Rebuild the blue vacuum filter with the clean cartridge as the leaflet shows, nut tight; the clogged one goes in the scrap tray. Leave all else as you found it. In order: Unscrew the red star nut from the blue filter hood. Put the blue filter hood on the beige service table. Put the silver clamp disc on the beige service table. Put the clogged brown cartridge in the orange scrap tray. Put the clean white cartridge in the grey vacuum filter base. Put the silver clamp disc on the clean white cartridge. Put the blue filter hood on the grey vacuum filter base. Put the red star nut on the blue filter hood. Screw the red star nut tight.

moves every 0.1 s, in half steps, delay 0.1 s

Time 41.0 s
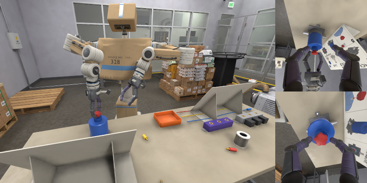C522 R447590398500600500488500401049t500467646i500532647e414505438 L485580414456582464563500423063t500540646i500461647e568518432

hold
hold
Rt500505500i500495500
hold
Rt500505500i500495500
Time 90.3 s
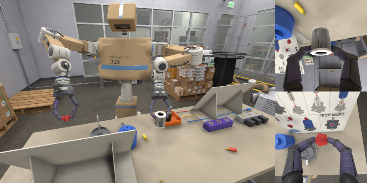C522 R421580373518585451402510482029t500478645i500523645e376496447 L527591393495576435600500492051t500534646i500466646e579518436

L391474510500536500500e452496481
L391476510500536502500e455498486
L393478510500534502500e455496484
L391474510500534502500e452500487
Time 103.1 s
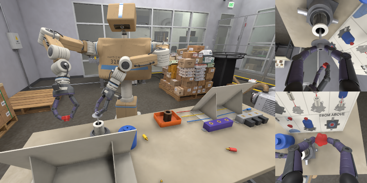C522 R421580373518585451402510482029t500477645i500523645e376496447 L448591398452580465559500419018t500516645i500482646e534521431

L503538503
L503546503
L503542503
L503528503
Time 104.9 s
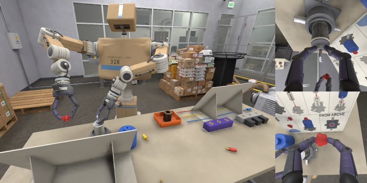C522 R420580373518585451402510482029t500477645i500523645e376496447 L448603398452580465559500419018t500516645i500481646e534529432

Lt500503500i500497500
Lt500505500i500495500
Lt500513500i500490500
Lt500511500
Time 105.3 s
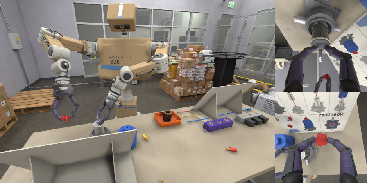C522 R421580373518585451402510482029t500477645i500523645e376496447 L448603398452580465559500419026t500520646i500478646e534529432

Lt500507500i500495500
hold
hold
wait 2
L508480506t500511500i500490500e501480496
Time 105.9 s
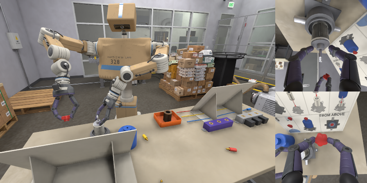C522 R420580373518585451402510482029t500477645i500523645e376496447 L448603398452580465559500419042t500529646i500471647e534529432

L515460511e515472492
L524444515e522466490
L531438517e531464490
L538450513500496500500
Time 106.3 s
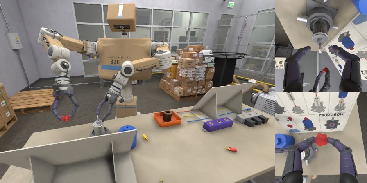C522 R420580373518585451402510482029t500477645i500523645e376496447 L452593400452580465559500419062t500540646i500462647e539522430

L548468503500492500500
L566492492502488500500
L584510483502484500500
L598518480500480500500
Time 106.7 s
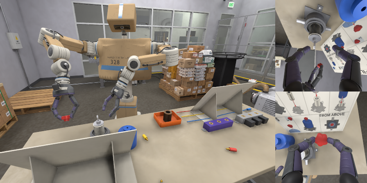C522 R420580373518585451402510482029t500477645i500523645e376496447 L465590399455580461566500425063t500540646i500461647e550520429

L602520479500478500500
L594520479500480500500
L588518480500480498500
L566512486500486498500e542498510
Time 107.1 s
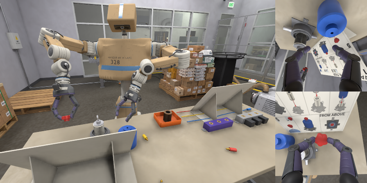C522 R421580373518585451402510482029t500477645i500523645e376496447 L486595394461580455576500435063t500540646i500461647e566523432

L545508491500490500500e529500509
L524502496
hold
hold
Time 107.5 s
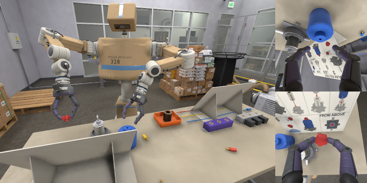C522 R421580373518585451402510482029t500477645i500523645e376496447 L492596392463580453579500439063t500540646i500461647e570523433

hold
hold
hold
L499498502
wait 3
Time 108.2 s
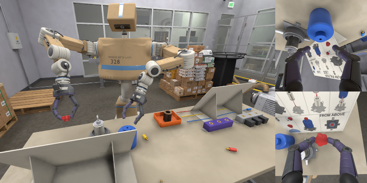C522 R421580373518585451402510482029t500477645i500523645e376496447 L491596392463580453579500439063t500540646i500461647e570523433

L496514499
L493530496
L490542492
L489546490
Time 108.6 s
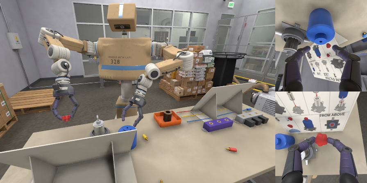C522 R421580373518585451402510482029t500477645i500523645e376496447 L490602391464581453579500439063t500540646i500461647e568527433

L492538492
L497524497
L498512500
hold
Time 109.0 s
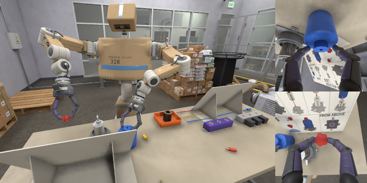C522 R421580373518585451402510482029t500477645i500523645e376496447 L489609389463580453579500439063t500540646i500461647e566532434

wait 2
Lt500495500i500505500
hold
Lt500495500i500505500
Lt500495500i500505500
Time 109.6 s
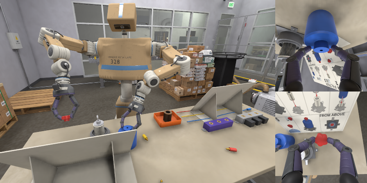C522 R421580373518585451402510482029t500477645i500523645e376496447 L488609389463580453579500439054t500536646i500465647e566532434

Lt500496500i500505500
Lt500495500i500505500
Lt500496500i500505500
Lt500496500i500505500
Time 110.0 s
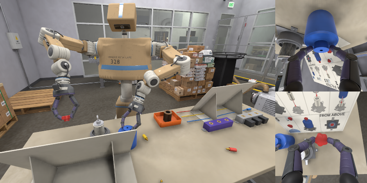C522 R421580373518585451402510482029t500477645i500523645e376496447 L489609389463580453579500439044t500530646i500470647e566532434

Lt500496500i500505500
Lt500499500i500505500
Lt500495499i500509498
Lt500484495i500524491
Lt500474490i500537483
Lt500472489i500539481
L500484502t500471489i500539481
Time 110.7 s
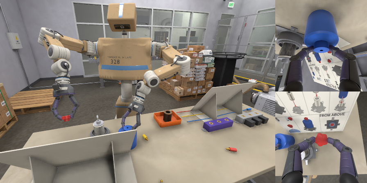C522 R421580373518585451402510482029t500477645i500523645e376496447 L489609389463580453579500439036t500527645i500475646e566532434

L499464502t500472489
L489438505500502500500e491462490
L475414508500506500500e482446486
L462398512500508500500e473436484
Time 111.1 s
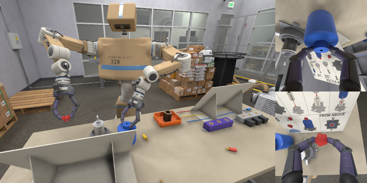C522 R421580373518585451402510482029t500477645i500523645e376496447 L486598390462580454578500437036t500527645i500474646e565525432

L452396514500508500500
L442400514500510500500
L432406517500514500500
L426412518500516498500
